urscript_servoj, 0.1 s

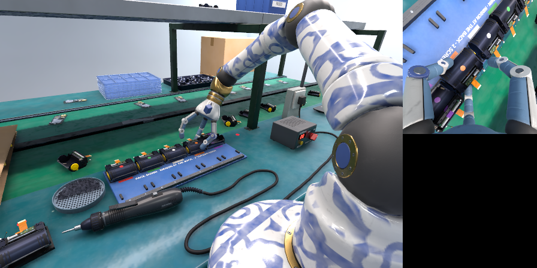R joints 46 62 33 72 2 65 -37, 575 -126 42, 2 55 -84, 98 16 12, 71, tips 0 -43 147, 40 23 147, -38 18 146. Torso joints 479. Base. Camera 41 283 399, 69 -57 -44, -63 -78 3
servoj([0.7966, 1.0821, 0.5736, 1.2611, 0.0315, 1.1277, -0.6496])
rq_move(127)
set_thumb([0.000, -0.043, 0.147])
set_index([0.040, 0.023, 0.147])
set_middle([-0.038, 0.018, 0.146])
set_torso([0.479])
set_base([0.000, 0.000, 0.0000])

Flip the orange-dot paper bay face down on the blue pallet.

servoj([0.7971, 1.0824, 0.5741, 1.2619, 0.0317, 1.1261, -0.6506])
rq_move(122)
set_thumb([0.000, -0.044, 0.147])
set_middle([-0.039, 0.023, 0.146])
